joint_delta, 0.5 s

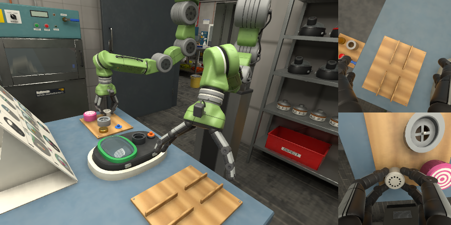R joints 4 -8 56 52 43 -124 38, 514 -230 33, 0 0 -100, 100 2 0, 21, tips 19 -18 147, 18 19 148, -18 20 148, -18 -19 148. L joints 26 -20 71 62 147 104 -123, 537 417 146, 41 20 -89, 43 -90 0, 126, tips 18 90 136, 18 -90 137, -18 -90 136, -18 90 137. Torso joints 774. Base. Camera 819 675 435, -57 -72 -39, -80 59 6

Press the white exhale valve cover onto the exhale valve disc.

R497486546497530452525479t500532483i500458473m500458474r500543472 L500499500500500500500500t500500500i500500500m500500500r500500500 B500500500
